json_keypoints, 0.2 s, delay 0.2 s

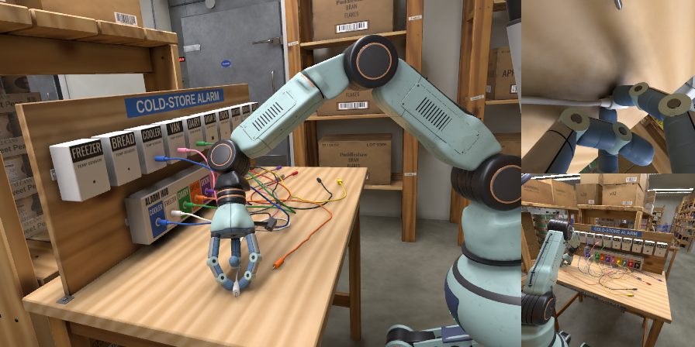R 442 347 10, -23 53 -81, -31 75 58, 21, tips 0 28 103, 12 7 144, -12 7 145. Base. Camera 166 853 371, 37 -89 -26, -93 -36 -8
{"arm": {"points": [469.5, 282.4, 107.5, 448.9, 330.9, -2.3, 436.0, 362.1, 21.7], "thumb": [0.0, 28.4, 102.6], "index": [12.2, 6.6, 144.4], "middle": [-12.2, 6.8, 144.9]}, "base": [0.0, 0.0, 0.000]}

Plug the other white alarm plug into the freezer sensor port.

{"arm": {"points": [469.5, 282.5, 107.2, 446.0, 337.7, 2.7, 438.7, 355.3, 16.2], "thumb": [0.0, 28.3, 102.0], "index": [-4.4, -0.2, 133.8], "middle": [3.3, -1.0, 134.7]}, "base": [0.2, 0.0, 0.000]}
